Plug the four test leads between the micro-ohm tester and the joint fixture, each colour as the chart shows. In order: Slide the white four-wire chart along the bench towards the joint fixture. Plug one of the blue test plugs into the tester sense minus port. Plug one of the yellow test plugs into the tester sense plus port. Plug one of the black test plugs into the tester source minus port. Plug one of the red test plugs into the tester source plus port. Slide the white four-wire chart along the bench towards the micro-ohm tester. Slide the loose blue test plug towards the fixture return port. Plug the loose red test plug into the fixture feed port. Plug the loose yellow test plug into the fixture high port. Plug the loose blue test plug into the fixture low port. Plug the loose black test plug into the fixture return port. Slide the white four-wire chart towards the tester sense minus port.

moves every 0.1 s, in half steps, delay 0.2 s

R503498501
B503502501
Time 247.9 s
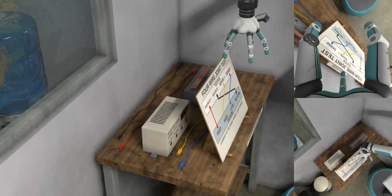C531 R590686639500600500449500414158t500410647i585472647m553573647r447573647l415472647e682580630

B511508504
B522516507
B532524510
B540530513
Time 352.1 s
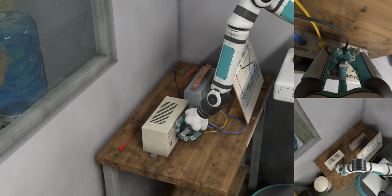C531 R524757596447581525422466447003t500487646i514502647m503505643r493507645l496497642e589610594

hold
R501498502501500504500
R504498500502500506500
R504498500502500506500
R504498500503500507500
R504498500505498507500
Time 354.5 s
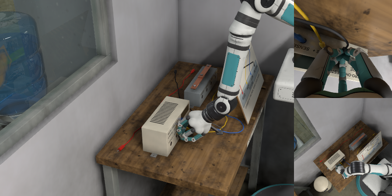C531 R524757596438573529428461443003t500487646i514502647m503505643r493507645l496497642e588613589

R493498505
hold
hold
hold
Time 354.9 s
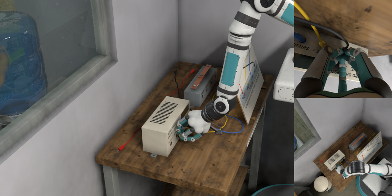C531 R523757596438573529428461443003t500487646i514502646m503505643r493507645l496497642e588613590

hold
R501496502t500514491i476504484m490486488r513485486l513507489
R503496501500500500500t500505496i488500492m498497496r506495494l502503497
R501496502t500494500i502493498m507509502r497507500l488498503
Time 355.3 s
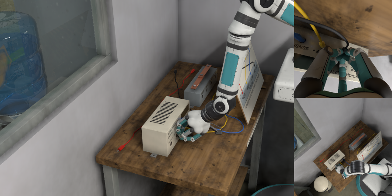C531 R523757597438573529428461443003t500487646i514502647m503505643r493507645l496497642e588613590

R500496500t500490501i507491500m510514503r494511501l483496504
R498494501i508494501r494512502
R498492501498502501500i506494502m506508503r493512504
R506490500493510505500i504494501r491513505
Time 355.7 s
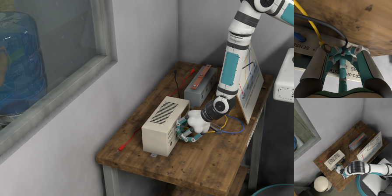C531 R523756596438573529428461443017t500480646i518498645m509513645r492510643l485494645e588613590

R514490497487518511500i503495501r490513505
R520498496482522515500i501497500r490512504
R520508496480522514500i499500500r492508503
R516518498482520514500i499501500r497502501
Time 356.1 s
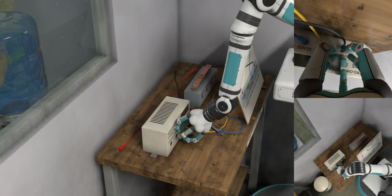C531 R526755596436570530425451455032t500477646i523491647m513518647r485522647l479493646e589612588

R510522503485518512500t500502500i499502500m499498500r501497499l501501500
R503516503t500505500i496502500m497496500r505493499l504502500
Ri495502500m497495500
R503500501498500501500t500505500i495502500m497495500r504495499l504501500
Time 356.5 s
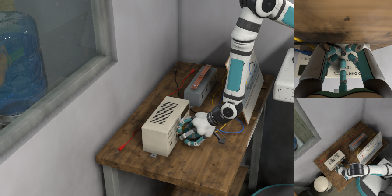C531 R527759596434568531425441469033t500478647i522493647m513518647r483524647l479493646e588616586

R504500500t500505500i495502500m497495500r504495499l504501500
R504502500t500505500i495502500m497495500r504495500l504501500
R506502500t500505500i494502500m496495500r503496500l504502500
Rt500505500i494502499m496495499r503496500l505502500
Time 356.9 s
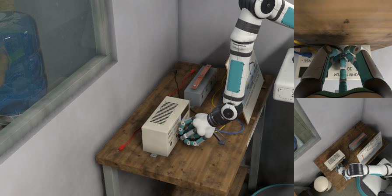C531 R528760595434568530425441470017t500485647i516495647m509512647r488516647l484495647e587617586

R504500500t500500499i494502500m499499499r503495500l505502500
R504502500t500499499i499500499r501499499l505501500
Rt500508496i491503494m493490494r506492495l508502495
R501500502i490503493m493489494
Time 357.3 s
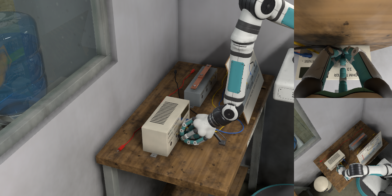C531 R528760595433568530425441470015t500486647i513496648m508511648r489514648l487496647e587617585

R497496503t500509497i489503494m492489494r507491494l509503494
R494496507t500509496i488503494m492488493r508490494
R490496508t500510495i487504493m491487492r508490493l510504494
R490498506500502500500t500511494i486504492m491487491r508490493l511504493
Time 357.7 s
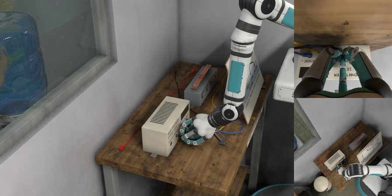C531 R528760595434568530425441470011t500487647i512496647m507510648r490513647l489496646e587617585

Rt500512493i485505491m490486490r508489493l512505492
Rt500513493i484505490m489486489r508489492l513505492
Rt500514492i483506489m488485488r509488492l514506491
Ri481506488m488484488r510487491l515506490
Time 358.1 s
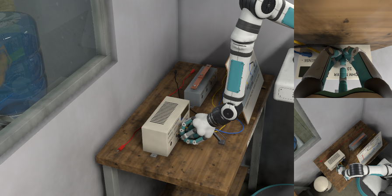C531 R527760595434568531425441470010t500487647i512496647m507509647r492511645l490496646e587617586

R488500509t500515491i480506487m487483487r510487490l516506489
R485502510t500516490i479506486m486482485r511486489l517507488
R482502509t500517490i478506486m485482485r511485489
R483502511t500518489i477507484m484482484r511485488l518508487
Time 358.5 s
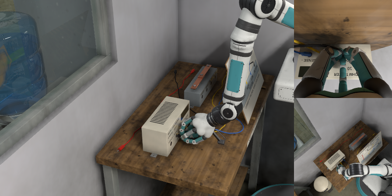C531 R527759596434568531425441470009t500487648i512497647m508507647r492510645l491495645e587617586

R481502512t500519488i476507483m484481483r512484487l519509486
R483504511t500520488m483480482r512484487l520509485
R483502511t500521487i474507481m483480481r513483486l521510484
R480502510i473508480m482479480r513483485l522510483
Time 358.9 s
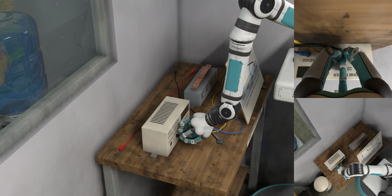C531 R526759596434568531425441470008t500487648i512497647m508507646r493509644l491495645e587617587

R478502511t500522485i472508479m481478479r514482484l522510482
R479500512t500523485i471509478m481478479r514482484l523511481
R478500515t500524484i470509477m480477477r515481483l524511480
hold
